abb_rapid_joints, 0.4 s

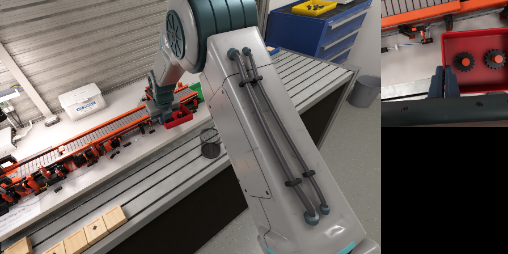R joints 13 46 4 87 3 28 -7, 708 -106 88, 34 1 -94, -10 -99 -5, 2. Torso joints 580. Camera 134 108 591, 64 -37 -68, -58 -81 -10
MoveAbsJ [13.4,45.5,4.2,86.9,2.8,28.2,-6.9], vmax, fine, tool0;
g_MoveTo 2.1;
Set_torso [580.0];

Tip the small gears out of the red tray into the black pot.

MoveAbsJ [13.6,44.8,3.5,82.2,9.2,40.5,3.1], vmax, fine, tool0;
g_MoveTo 0.0;
